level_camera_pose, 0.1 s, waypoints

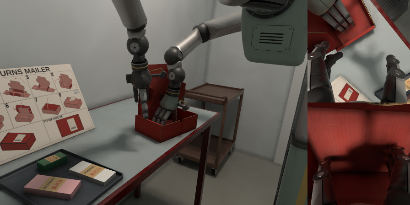R 80 388 999, -11 99 7, -61 -1 -79, 126, tips 0 -75 145, 23 74 146, 0 74 147, -23 74 146. L -23 263 865, 13 98 17, 15 15 -98, 102, tips 0 75 145, 23 -72 148, 0 -44 146, -23 -72 148. Base. Camera 407, 2 28 96, 100 -6 0
R520597500489599507439499421126t500500500i500500500m500500500r500500500 L494566466513598517515515402102t500500500i500500500m500500500r500500500 B500500500

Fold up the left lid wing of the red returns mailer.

R520598500490599510438501421126i500488504m500501500 L491566462513598517515515402102i500497499m500499500
